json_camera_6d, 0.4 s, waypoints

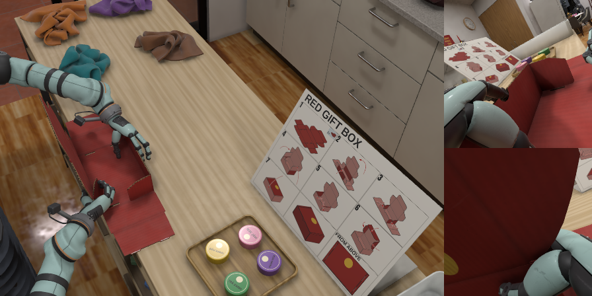R -327 99 1262, -37 -50 78, 93 -27 26, 22, tips 12 23 105, 17 56 105, 3 59 105. L -248 23 1362, 16 93 34, -85 -5 53, 80, tips 16 7 102, 18 -80 106, 4 -90 105. Base. Camera 1897, 0 -68 -74
{"right": {"position": [-0.327, 0.099, 1.262], "rotation": [-0.081, -0.822, -0.564, 0.927, -0.270, 0.261], "gripper": 0.022, "thumb": [0.012, 0.023, 0.105], "index": [0.017, 0.056, 0.105], "middle": [0.003, 0.059, 0.105]}, "left": {"position": [-0.248, 0.023, 1.362], "rotation": [-0.508, 0.373, -0.776, -0.846, -0.047, 0.531], "gripper": 0.080, "thumb": [0.016, 0.007, 0.102], "index": [0.018, -0.080, 0.106], "middle": [0.004, -0.090, 0.105]}, "base": [0.000, 0.000, 0.000]}

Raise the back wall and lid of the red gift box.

{"right": {"position": [-0.326, 0.099, 1.263], "rotation": [-0.080, -0.822, -0.563, 0.927, -0.269, 0.262], "gripper": 0.006, "thumb": [0.013, 0.028, 0.104], "index": [0.017, 0.056, 0.105], "middle": [0.003, 0.058, 0.105]}, "left": {"position": [-0.249, 0.029, 1.367], "rotation": [-0.520, 0.374, -0.768, -0.836, -0.038, 0.547], "gripper": 0.065, "thumb": [0.010, 0.006, 0.102], "index": [0.019, -0.075, 0.107], "middle": [0.004, -0.090, 0.105]}, "base": [0.000, 0.000, 0.000]}
